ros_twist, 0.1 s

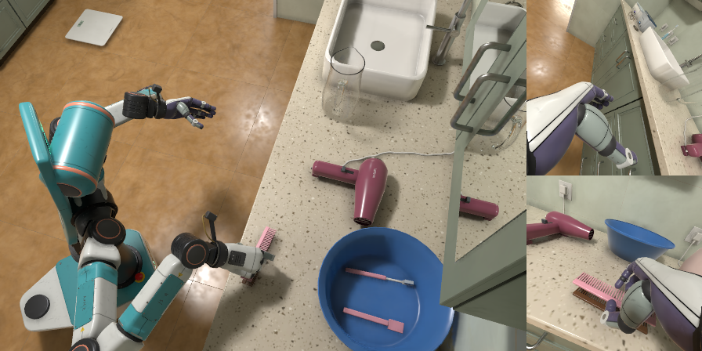R 483 -435 885, 39 16 -91, 67 -73 16, 8, tips 18 27 104, 18 67 105, 7 33 77, -8 30 70, -17 31 63. L 543 40 896, 58 -76 -29, -63 -65 43, 93, tips 15 10 122, 21 -103 119, 4 -105 123, -13 -106 119, -28 -101 98. Camera 361 -753 1937, 20 44 -88, 88 -47 -3

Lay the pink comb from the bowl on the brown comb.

right_twist: {linear: {x: -0.004, y: 0.000, z: -0.064}, angular: {x: 0.23, y: 0.19, z: -0.07}}
right_gripper: {position: 0.004}
right_thumb: {thumb_x: 0.000, thumb_y: 0.000, thumb_z: 0.000}
right_index: {index_x: 0.000, index_y: 0.000, index_z: 0.000}
right_middle: {middle_x: 0.000, middle_y: 0.000, middle_z: 0.000}
right_ring: {ring_x: 0.000, ring_y: 0.000, ring_z: 0.000}
right_little: {little_x: 0.000, little_y: 0.000, little_z: 0.000}
left_twist: {linear: {x: 0.000, y: 0.000, z: 0.000}, angular: {x: 0.00, y: 0.00, z: 0.00}}
left_gripper: {position: 0.093}
left_thumb: {thumb_x: 0.000, thumb_y: 0.000, thumb_z: 0.000}
left_index: {index_x: 0.000, index_y: 0.000, index_z: 0.000}
left_middle: {middle_x: 0.000, middle_y: 0.000, middle_z: 0.000}
left_ring: {ring_x: 0.000, ring_y: 0.000, ring_z: 0.000}
left_little: {little_x: 0.000, little_y: 0.000, little_z: 0.000}
